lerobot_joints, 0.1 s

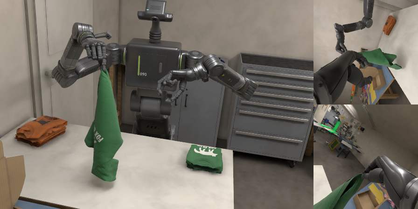R joints 75 32 -29 99 62 -72 11, 571 -118 1265, 45 34 -82, 66 49 57, 0, tips 15 42 126, 17 53 126, 7 45 63, -10 43 56, -22 41 51. L joints 74 52 -49 103 113 -60 -72, 496 127 1156, 56 -39 -73, 29 92 -26, 40, tips 15 -19 124, 24 -74 125, 6 -74 125, -9 -41 66, -21 -39 59. Torso joints 311. Base. Camera 1689 217 1590, -92 -10 -37, -13 99 7
{"right_j1.pos": 75.5, "right_j2.pos": 32.0, "right_j3.pos": -29.2, "right_j4.pos": 98.9, "right_j5.pos": 62.2, "right_j6.pos": -72.2, "right_j7.pos": 10.9, "right_grip.pos": 0, "right_thumb_x.pos": 15.3, "right_thumb_y.pos": 42.0, "right_thumb_z.pos": 125.7, "right_index_x.pos": 16.6, "right_index_y.pos": 52.7, "right_index_z.pos": 126.0, "right_middle_x.pos": 6.6, "right_middle_y.pos": 44.9, "right_middle_z.pos": 62.7, "right_ring_x.pos": -10.0, "right_ring_y.pos": 43.0, "right_ring_z.pos": 55.8, "right_little_x.pos": -21.6, "right_little_y.pos": 41.5, "right_little_z.pos": 50.9, "left_j1.pos": 73.8, "left_j2.pos": 52.1, "left_j3.pos": -48.6, "left_j4.pos": 102.8, "left_j5.pos": 112.9, "left_j6.pos": -59.7, "left_j7.pos": -71.5, "left_grip.pos": 41, "left_thumb_x.pos": 15.2, "left_thumb_y.pos": -19.3, "left_thumb_z.pos": 124.1, "left_index_x.pos": 24.0, "left_index_y.pos": -74.2, "left_index_z.pos": 125.1, "left_middle_x.pos": 6.0, "left_middle_y.pos": -73.8, "left_middle_z.pos": 125.2, "left_ring_x.pos": -9.5, "left_ring_y.pos": -40.6, "left_ring_z.pos": 65.8, "left_little_x.pos": -21.4, "left_little_y.pos": -39.0, "left_little_z.pos": 59.3, "t1.pos": 310.9, "forward.pos": 0.0, "left.pos": 0.0, "turn_left.pos": 0.0}

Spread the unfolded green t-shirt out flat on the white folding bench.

{"right_j1.pos": 76.2, "right_j2.pos": 31.4, "right_j3.pos": -30.1, "right_j4.pos": 99.2, "right_j5.pos": 59.2, "right_j6.pos": -72.8, "right_j7.pos": 13.7, "right_grip.pos": 0, "right_thumb_x.pos": 19.0, "right_thumb_y.pos": 80.7, "right_thumb_z.pos": 106.1, "right_index_x.pos": 23.6, "right_index_y.pos": 16.6, "right_index_z.pos": 105.2, "right_middle_x.pos": 6.6, "right_middle_y.pos": 44.7, "right_middle_z.pos": 62.8, "right_ring_x.pos": -10.1, "right_ring_y.pos": 42.7, "right_ring_z.pos": 55.7, "right_little_x.pos": -21.1, "right_little_y.pos": 41.3, "right_little_z.pos": 51.1, "left_j1.pos": 73.0, "left_j2.pos": 52.1, "left_j3.pos": -48.6, "left_j4.pos": 104.0, "left_j5.pos": 112.2, "left_j6.pos": -60.1, "left_j7.pos": -75.3, "left_grip.pos": 42, "left_thumb_x.pos": 15.4, "left_thumb_y.pos": -19.1, "left_thumb_z.pos": 124.0, "left_index_x.pos": 24.0, "left_index_y.pos": -74.3, "left_index_z.pos": 125.0, "left_middle_x.pos": 6.0, "left_middle_y.pos": -74.0, "left_middle_z.pos": 125.3, "left_ring_x.pos": -9.5, "left_ring_y.pos": -40.8, "left_ring_z.pos": 65.4, "left_little_x.pos": -21.0, "left_little_y.pos": -39.1, "left_little_z.pos": 58.8, "t1.pos": 311.0, "forward.pos": 0.0, "left.pos": 0.0, "turn_left.pos": 0.0}
